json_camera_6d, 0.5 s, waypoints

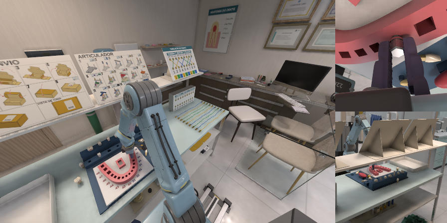R -225 279 703, 0 83 56, -18 -55 82, 13. Base. Camera 696, 0 -83 -56
{"arm": {"position": [-0.225, 0.279, 0.703], "rotation": [-0.983, 0.100, -0.154, -0.184, -0.549, 0.815], "gripper": 0.013}, "base": [0.000, 0.000, 0.000]}

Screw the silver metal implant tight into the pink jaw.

{"arm": {"position": [-0.231, 0.278, 0.705], "rotation": [-0.571, -0.459, 0.680, 0.821, -0.320, 0.473], "gripper": 0.000}, "base": [0.000, 0.001, 0.000]}
